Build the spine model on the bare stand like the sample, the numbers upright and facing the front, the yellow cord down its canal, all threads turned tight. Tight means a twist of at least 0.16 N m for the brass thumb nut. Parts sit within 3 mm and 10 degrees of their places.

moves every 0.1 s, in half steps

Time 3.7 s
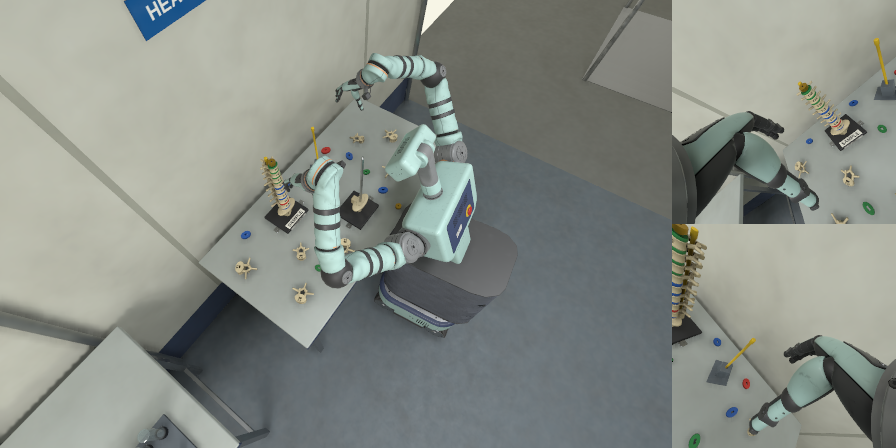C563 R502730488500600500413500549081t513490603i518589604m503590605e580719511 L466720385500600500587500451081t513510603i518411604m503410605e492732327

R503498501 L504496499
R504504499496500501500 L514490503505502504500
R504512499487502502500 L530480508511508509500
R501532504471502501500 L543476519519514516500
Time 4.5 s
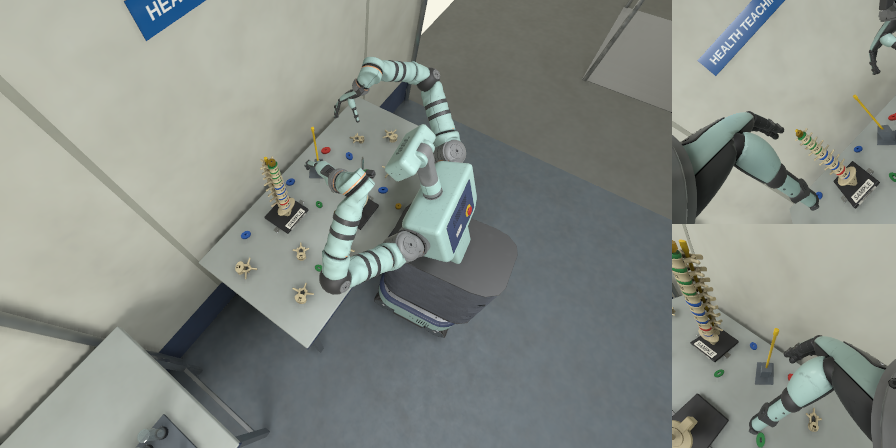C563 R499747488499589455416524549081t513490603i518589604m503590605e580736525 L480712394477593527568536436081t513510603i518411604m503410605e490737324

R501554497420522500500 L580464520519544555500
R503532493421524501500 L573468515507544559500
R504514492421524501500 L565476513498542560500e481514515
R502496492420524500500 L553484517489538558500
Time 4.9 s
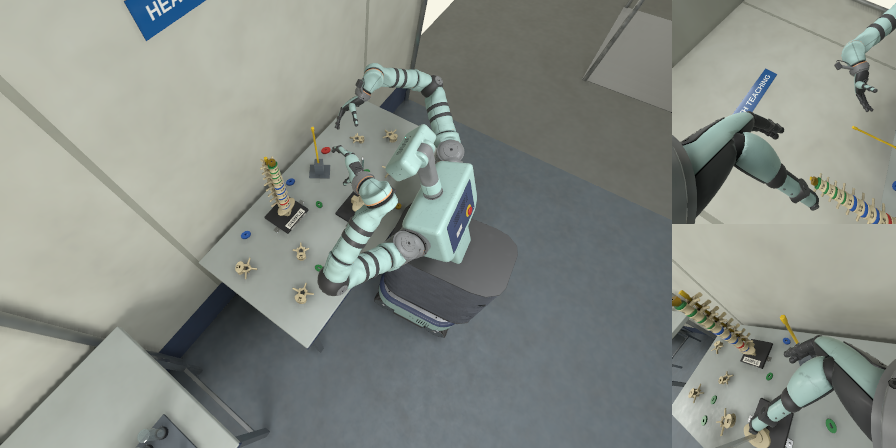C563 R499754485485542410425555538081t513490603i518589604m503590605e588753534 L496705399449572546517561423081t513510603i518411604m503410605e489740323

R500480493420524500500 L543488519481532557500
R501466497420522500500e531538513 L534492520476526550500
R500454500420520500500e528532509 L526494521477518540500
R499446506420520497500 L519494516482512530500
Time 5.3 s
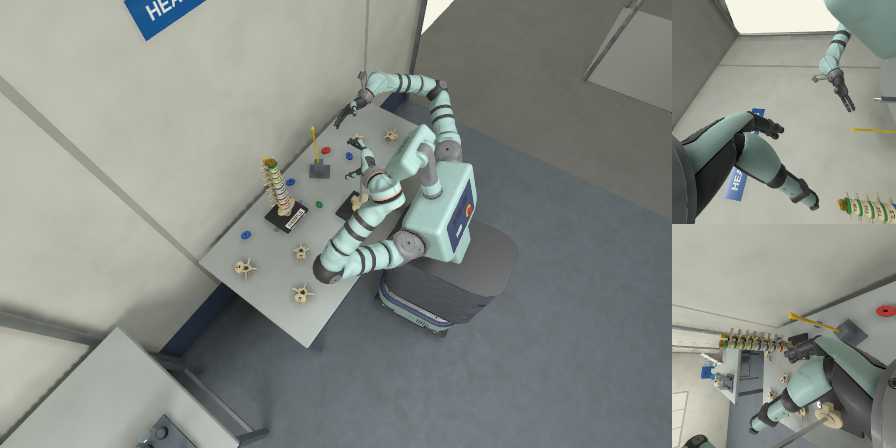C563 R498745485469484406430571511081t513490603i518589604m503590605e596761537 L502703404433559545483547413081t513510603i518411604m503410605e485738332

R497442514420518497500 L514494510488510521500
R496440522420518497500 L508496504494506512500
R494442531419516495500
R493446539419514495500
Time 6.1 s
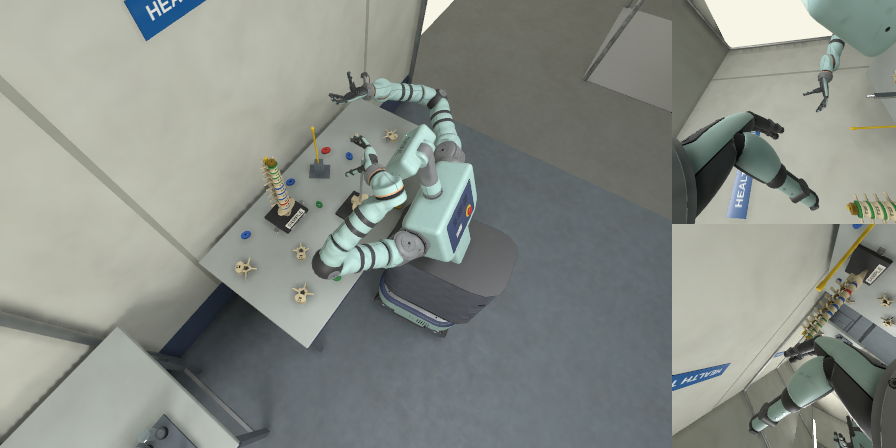C563 R493722507448416488433549445081t513490603i518589604m503590605e599775539 L503703405430556545477542412081t513510603i518411604m503410605e484737335

R487490565418512491500
R486502563419514488500
R486514563419514485500
R484528557421512484500
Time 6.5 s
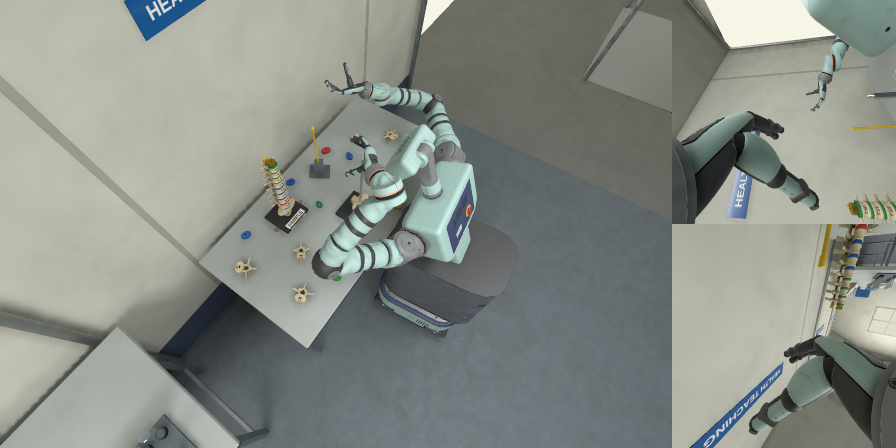C563 R489725524441432543430517431081t513490603i518589604m503590605e595782538 L503703405430556545477542412081t513510603i518411604m503410605e484737335

R484542550421512481500e467534494
R483556539422514479500e463530492
R482566527424514475500e463522492
R486574512425514469500
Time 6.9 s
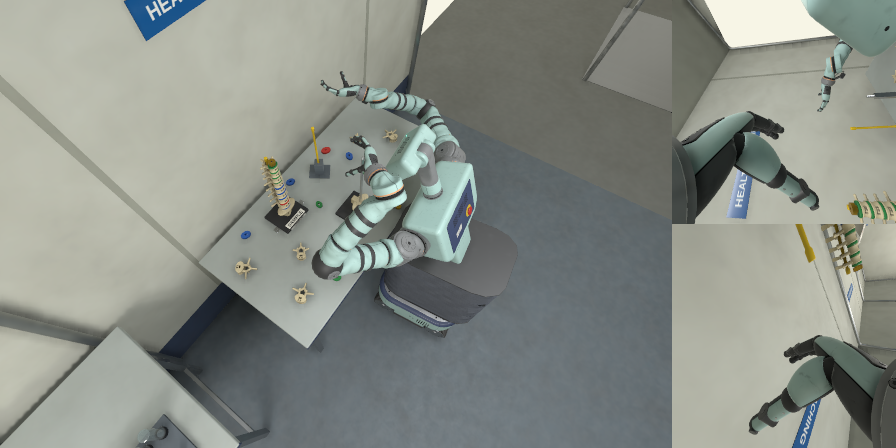C563 R486738532439472574425493434081t513490603i518589604m503590605e589787537 L503703405430556545477542412081t513510603i518411604m503410605e484736334

R488586496427514465500
R494588477435514460500
R500586461442512455500
R506572452453508457500
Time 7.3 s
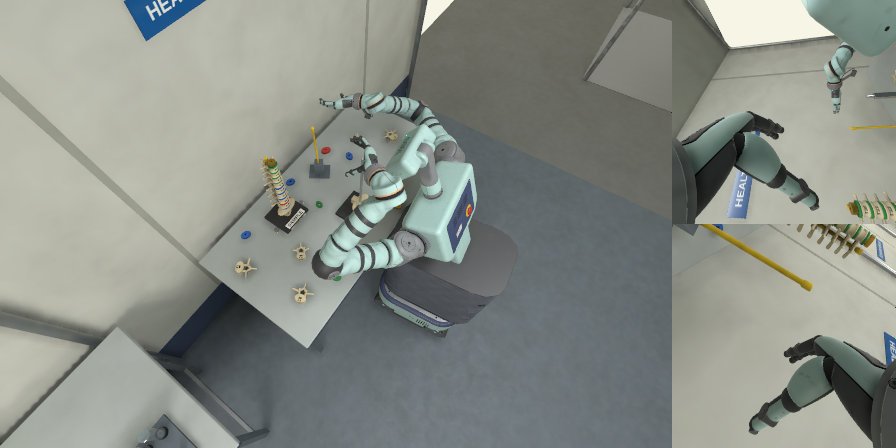C563 R484762527449534579415488449081t513490603i518589604m503590605e581787535 L503703405430556545477542412081t513510603i518411604m503410605e484736335

R510554452468504461500
R512536460478502469500
R509522472487502477500
R507512483494502487500
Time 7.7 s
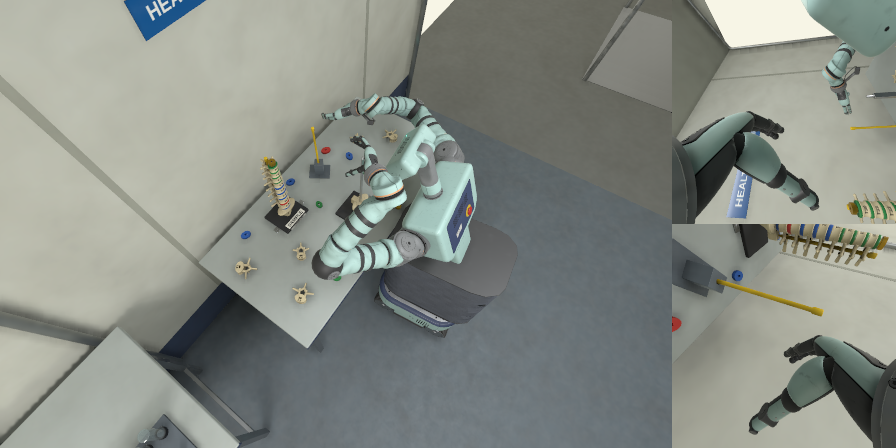C563 R486771519459554574412499452081t513490603i518589604m503590605e575783534 L503703405430556545477542412081t513510603i518411604m503410605e484736335

R504502492497500495500
hold
hold
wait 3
R503494498 L506494498
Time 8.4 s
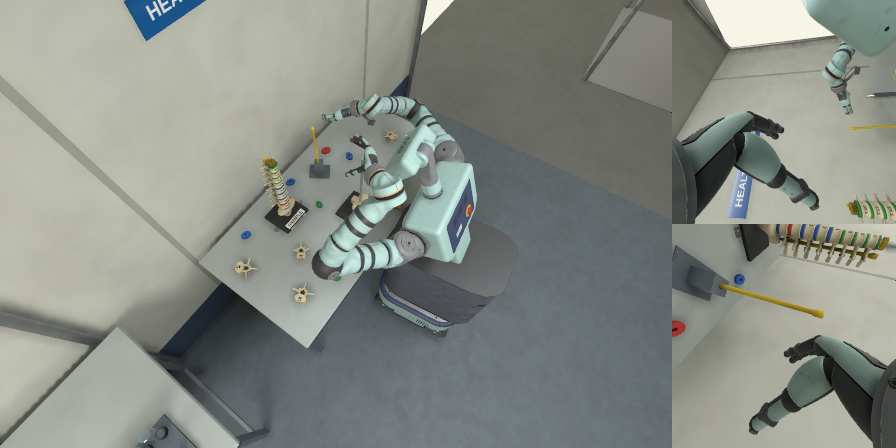C563 R487771519460555573412500452081t513490603i518589604m503590605e575783534 L503703405430556545477542412081t513510603i518411604m503410605e484736334

hold
hold
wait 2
Ri499500500m500494500
Ri498500500m500472495
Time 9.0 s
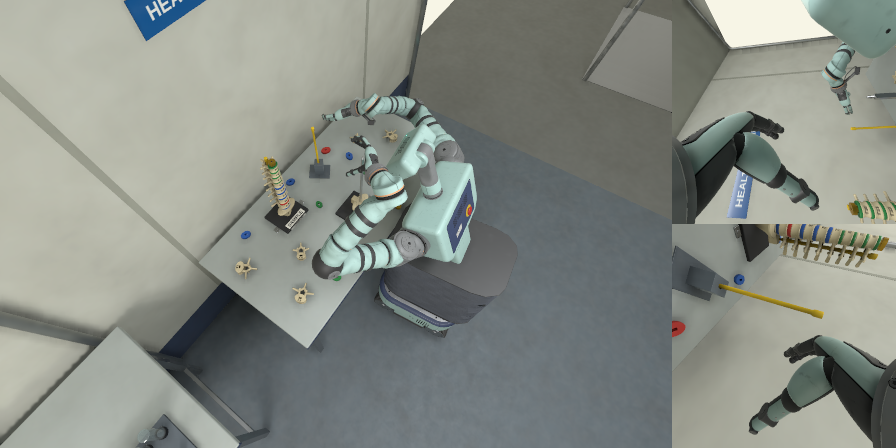C563 R487771519460555573412500452081t513490603i518589604m503589605e575783534 L503703405430556545477542412081t513510603i518411604m503410605e485736335

Ri496500500m501453477
Ri496500500m502456463
Rm503475466
hold
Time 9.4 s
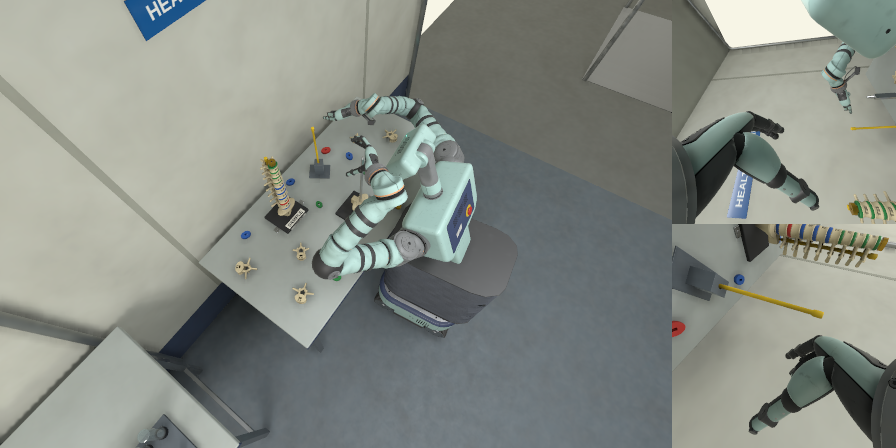C563 R487771519460555573412500452061t513490603i513588604m505538572e575783534 L503703405430556545477542412081t513510603i518411604m503410605e485736335

Rm500498493
Rm500499495
R502496496t500502501i500497501
R504498485500496500500t500508501i500491501
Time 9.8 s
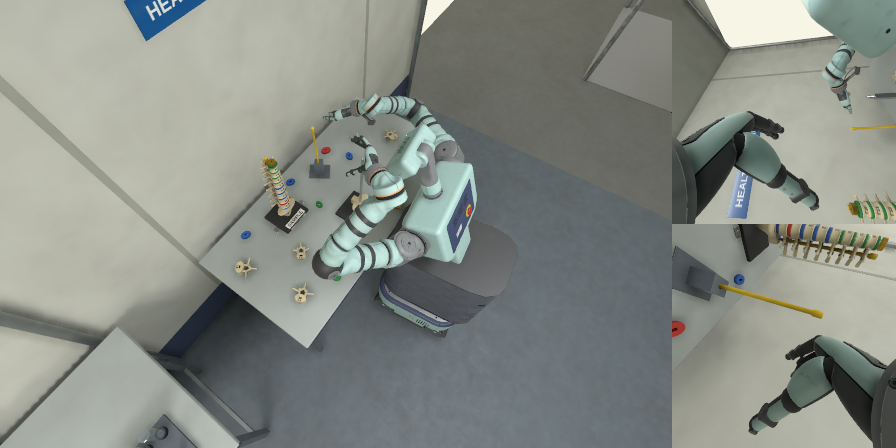C563 R487771519460555573412500452059t513490603i513587605m505536563e575783534 L503703405430556545477542412081t513510603i518411604m503410605e485736335

R508500470497492499500i500494501
R510504452496488498500t500512503i500490502m500500499
R510508437493482497500t500499501i500504499
R508516424491476497500t500501500i500504498
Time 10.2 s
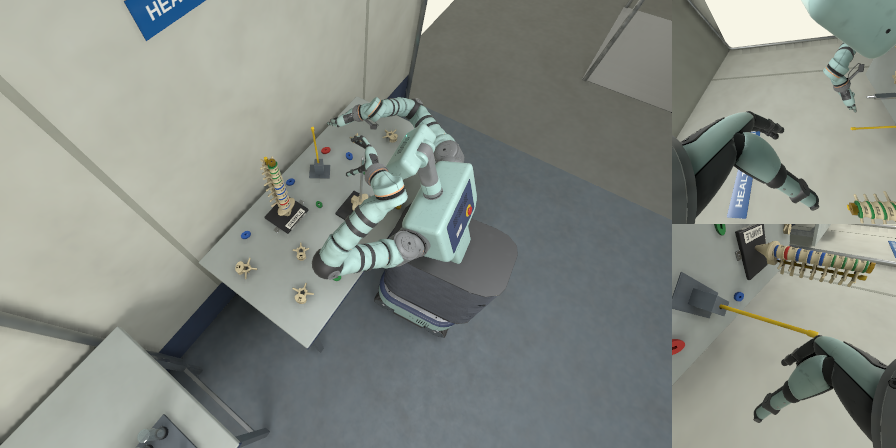C563 R488773509454558567417499444043t513500606i513575607m505536562e574783533 L503703405430556545477542412081t513510603i518411604m503410605e485736335

R504524414489472495500i500506498
R496534417490468492500i500503498m500500501
R490540426490466492500t500502499i500503498
R487540446490470492500t500503499i500503498
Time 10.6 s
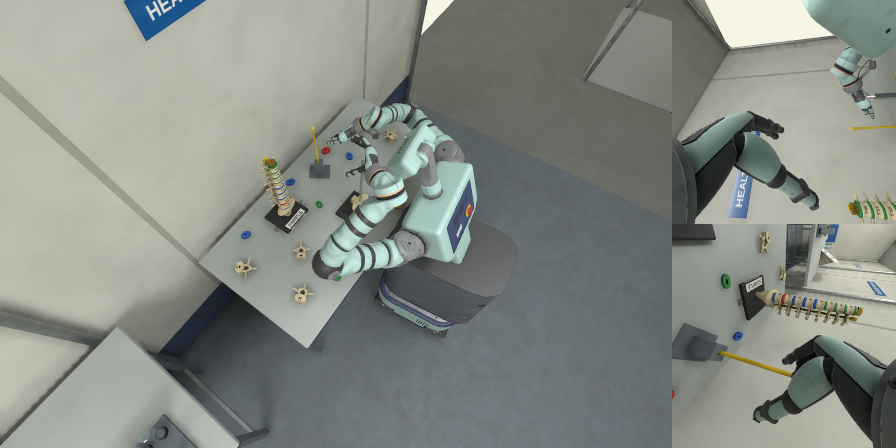C563 R487781491443565551432498426046t513499605i513578607m505536562e570788531 L503703405430556545477542412081t513510603i518411604m503410605e485736335

R485536464491474494500t500506501i500501500m500500499
R487528477495480496500t501524500i501481500m500500498e488540486
R489518488496488498500t499500500i500503498m500501500e492530488
R495508496m500500501
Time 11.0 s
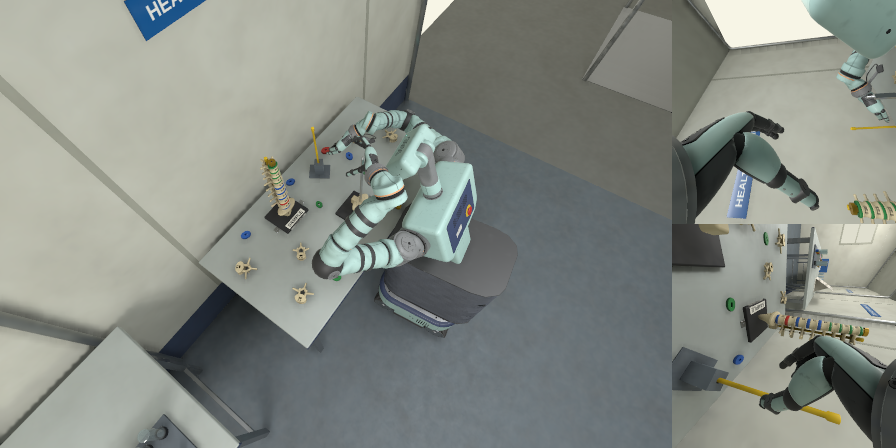C563 R483788485439569539444497417026t513513605i514567608m505537561e567795529 L503703405431556545477542412081t513510603i518411604m503410605e485736335

Rt499488499i499510498m500500501
hold
R502498499
R502500499 L502500499
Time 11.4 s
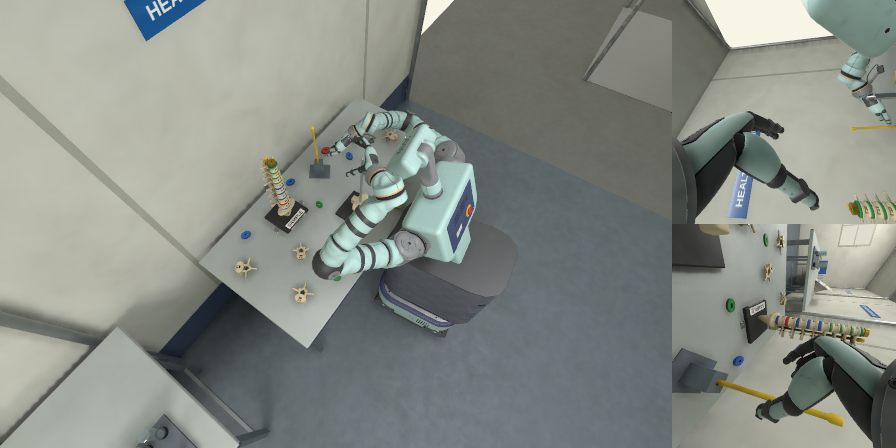C563 R483788484439569538444497417043t512501605i513578606m505537562e568795528 L503703405430556545477542412081t513510603i518411604m503410605e485736334

R500514500e506490515 L497512502497500499500e505514482
R498532501499500498500e508486529 L495528503e509528474
R498540501e502498530 L495538503e501540487
R501532502e498502526 L500534500e496538501
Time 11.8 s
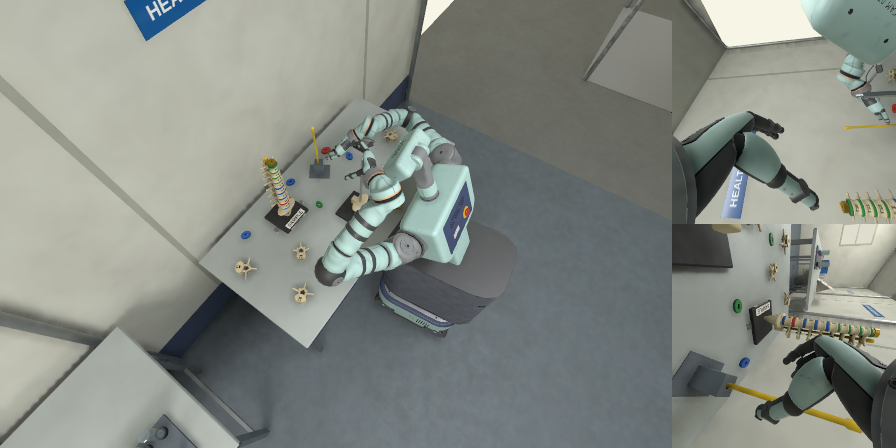C563 R483794485440570538444497417044t512501604i513578606m505537562e569793533 L502708405431557544477541412081t513510603i518411604m503410605e486741331

R504514499e501494519 L509518496e498526504
R508492497501498502500e504482509 L517498493501500502500e503508501
Re504486502 L516490491
R505494497501500502500
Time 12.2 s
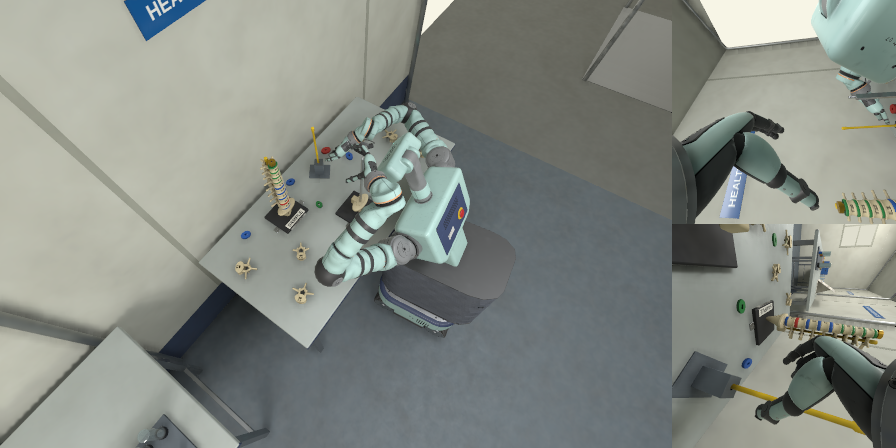C563 R483796485439569538444497417044t512501604i513578606m505537562e570790536 L503711405430556544477541412081t513510603i518411604m503410605e487743331

R502500499
hold
R497502499500502500500
R489508488501508502500
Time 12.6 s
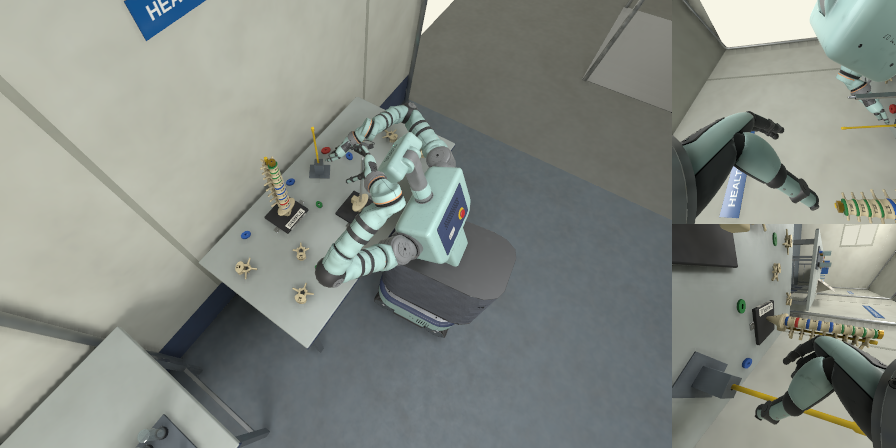C563 R483797485439569539444497417044t512501604i513578606m505537562e569791536 L503711405430557544477541412081t513510603i518411604m503410605e486743331

R475516478503514501500
R456528467506522498500
R440538459506530498500
R425544452506534498500
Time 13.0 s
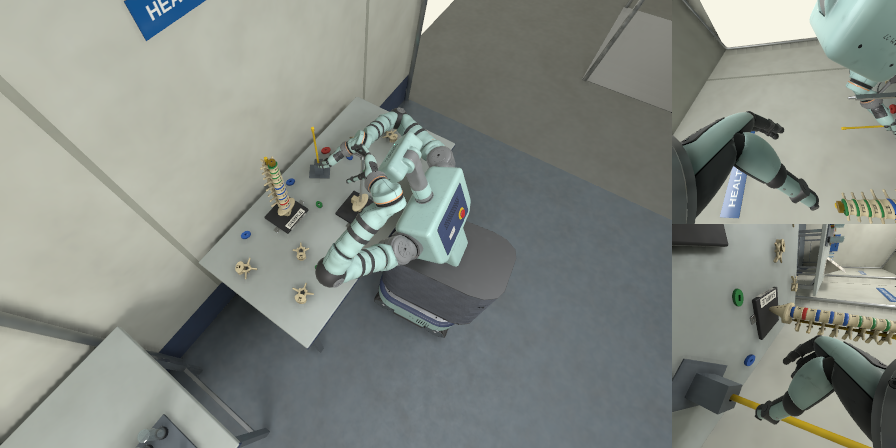C563 R474803479447568550431500428044t512501604i513578606m505537562e555793528 L503711405430556544477541412081t513510603i518411604m503410605e487743331

R411548449506536498500
R405550454501532497500
R403550465495524496500
R406550487488512494500
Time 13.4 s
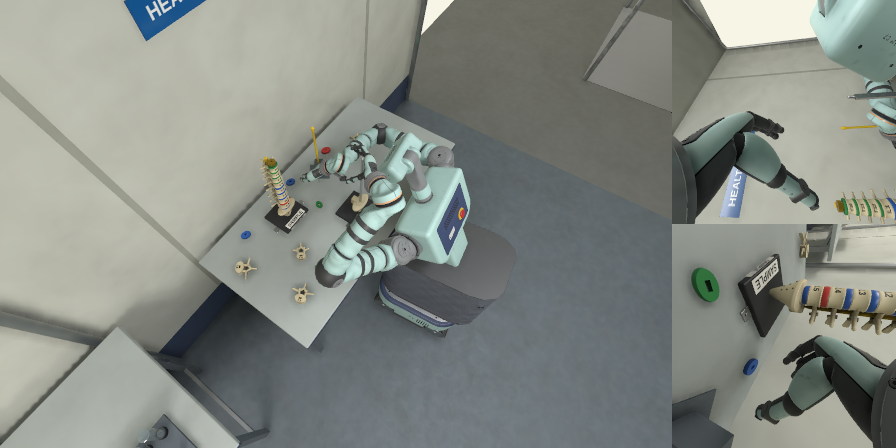C563 R456813470461569561417503444044t512501604i513578606m505537562e536797510 L503711404430556544477541412081t513510603i518411604m503410605e487743331

R416550509484502494500
R438548523484496499500
R458544527491494501500
R474534523496494501500
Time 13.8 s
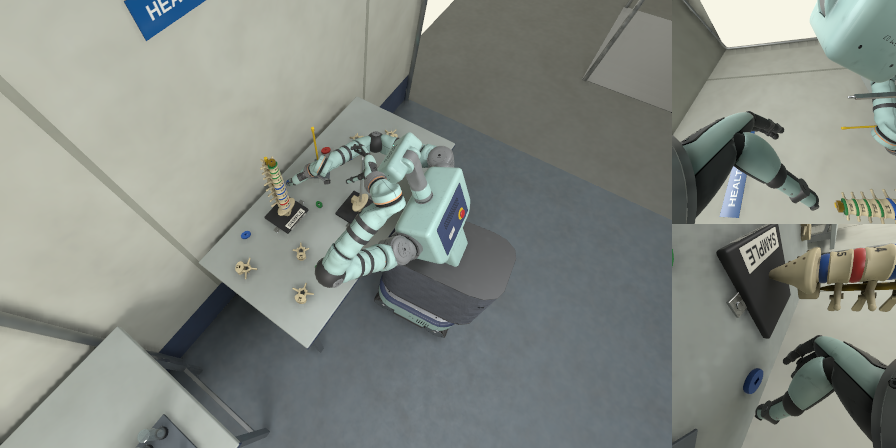C563 R439826473465576554416501445044t512501604i513578606m505537562e532801503 L503711404430556544477541412081t513510603i518411604m503410605e487743331

R486522515
R495510506
R501502502498500501500
hold
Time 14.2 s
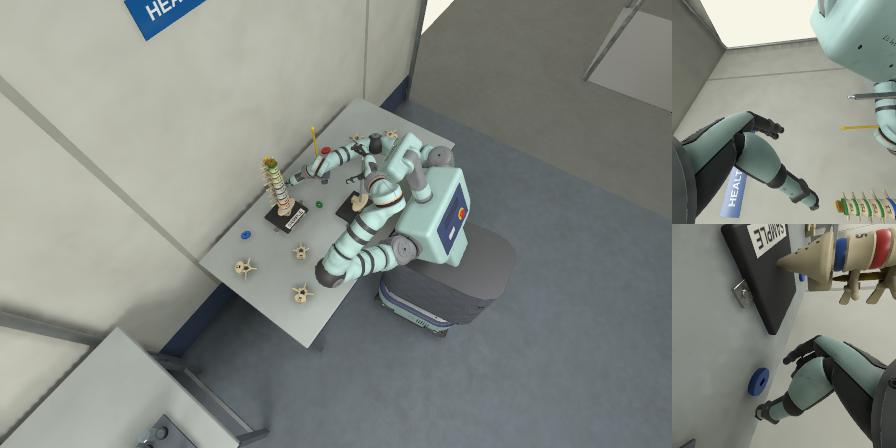C563 R436829474464577553417500444044t512501604i513578606m505537562e533803503 L503711404430556544477541412081t513510603i518411604m503410605e487743331

hold
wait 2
R504496502
hold
hold
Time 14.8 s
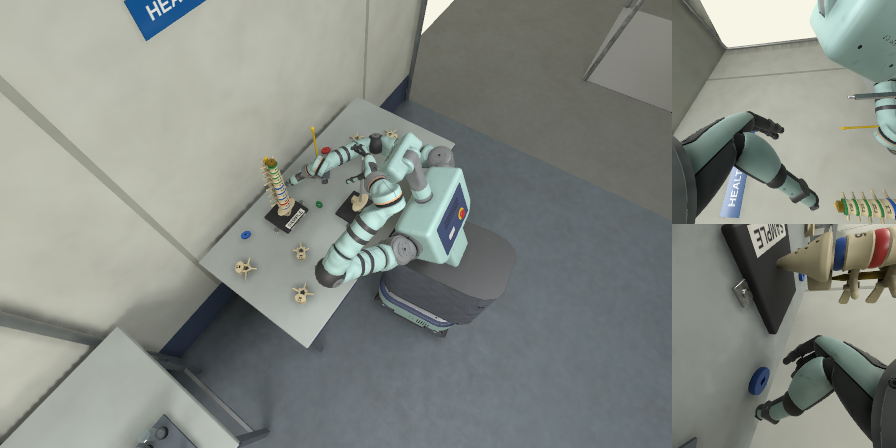C563 R436829475464577553417500444044t512501604i513578606m505537562e533803503 L503711404430556544477541412081t513510603i518411604m503410605e487743331

R503498501i500501500
R495510503500504500500t500505500i500496500
R488524508501506502500
R485530510501504502500
